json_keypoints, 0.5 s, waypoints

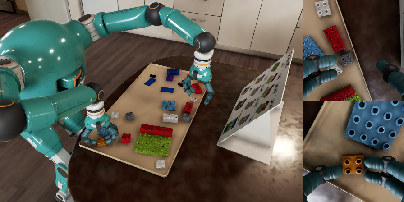R 378 -141 9, 1 -1 -100, 75 66 0, 30, tips 0 -25 130, 12 23 131, -12 23 131. L 655 155 117, 0 0 -100, 94 -34 0, 60, tips 0 46 145, 12 -31 133, -12 -31 133. Base. Camera 832 -648 722, -34 71 -62, 90 43 0
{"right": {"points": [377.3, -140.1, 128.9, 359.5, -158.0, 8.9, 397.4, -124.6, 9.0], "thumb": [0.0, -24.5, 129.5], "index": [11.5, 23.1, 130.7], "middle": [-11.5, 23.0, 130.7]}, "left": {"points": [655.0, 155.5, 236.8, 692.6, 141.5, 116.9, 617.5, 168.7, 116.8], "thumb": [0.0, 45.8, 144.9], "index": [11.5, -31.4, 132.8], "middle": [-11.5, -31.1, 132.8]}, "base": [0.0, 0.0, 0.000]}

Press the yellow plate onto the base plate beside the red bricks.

{"right": {"points": [377.3, -140.1, 127.9, 362.8, -155.1, 7.9, 394.1, -127.6, 7.9], "thumb": [0.0, -22.4, 128.8], "index": [11.5, 19.1, 130.0], "middle": [-11.5, 19.1, 130.0]}, "left": {"points": [655.0, 155.5, 236.8, 679.1, 146.4, 116.9, 631.0, 163.8, 116.8], "thumb": [0.0, 27.4, 130.1], "index": [11.5, -20.5, 130.2], "middle": [-11.5, -20.3, 130.1]}, "base": [-0.1, 0.2, 0.000]}
